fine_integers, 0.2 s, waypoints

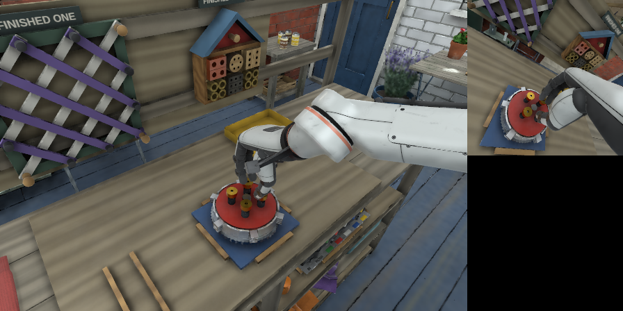R 564 48 154, 8 -2 -100, 97 -24 9, 30, tips 21 41 176, 34 92 178, 9 92 178, -15 58 92, -31 57 83. Base. Camera 238 390 614, 59 -51 -63, -63 -77 3
56426,4804,15390,24191,18933,777,2964,2117,4107,17624,3383,9210,17803,857,9192,17754,-1450,5842,9194,-3073,5667,8298,0,0,0

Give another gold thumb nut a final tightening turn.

57232,5481,15425,20884,22931,917,2958,2065,4172,17618,3439,9159,17820,807,9049,17734,-1452,5755,9351,-3071,5705,8238,24,-8,-10
